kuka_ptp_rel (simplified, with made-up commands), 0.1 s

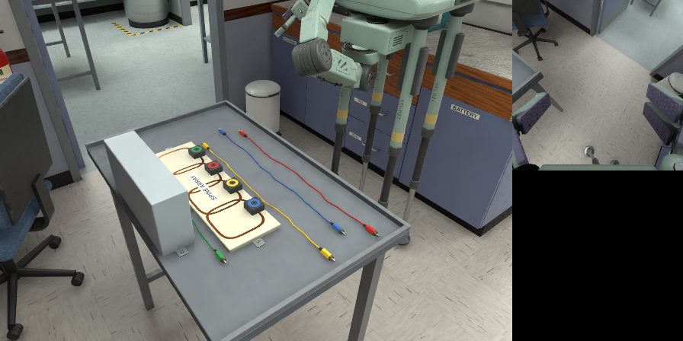R joints -14 110 26 136 70 96 -81, 341 -288 1091, 27 -65 -71, -85 -51 15, 120. Torso joints 545. Base. Camera 1378 830 1531, -51 -63 -59, -77 64 -2

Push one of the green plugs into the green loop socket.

PTP_REL {A1 0.10, A2 0.27, A3 -0.01, A4 -0.05, A5 -0.05, A6 -0.02, A7 -0.16}
SET_base({forward 11.0, left 9.5, turn_left 0.13})
